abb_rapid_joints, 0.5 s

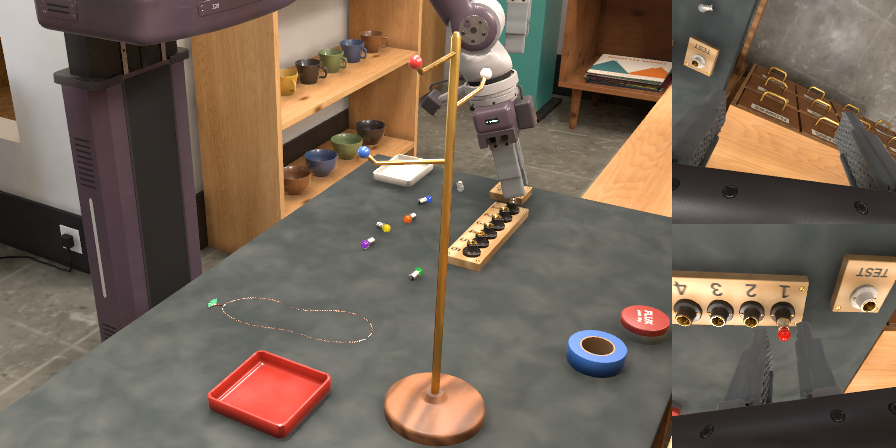R joints -14 65 15 62 -1 21 1, 612 -50 55, 29 7 -96, -24 97 -1, 23. L joints -5 43 6 86 1 45 20, 528 150 202, 0 -1 -100, -28 96 -1, 94. Torso joints 775. Camera 945 -1073 526, -46 76 -45, 86 51 -1
T_ROB_R: MoveAbsJ [-14.2,64.7,14.7,62.3,-1.1,20.9,1.0], vmax, fine, tool0;
T_ROB_R: g_MoveTo 23.4;
T_ROB_L: MoveAbsJ [-4.5,42.7,6.2,86.0,0.8,44.9,20.1], vmax, fine, tool0;
T_ROB_L: g_MoveTo 94.0;
Set_torso [774.9];

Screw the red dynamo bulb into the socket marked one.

T_ROB_R: MoveAbsJ [-14.0,79.4,3.5,44.4,0.1,49.3,-30.9], vmax, fine, tool0;
T_ROB_R: g_MoveTo 20.4;
T_ROB_L: MoveAbsJ [-4.5,42.6,6.2,86.1,0.8,44.8,20.0], vmax, fine, tool0;
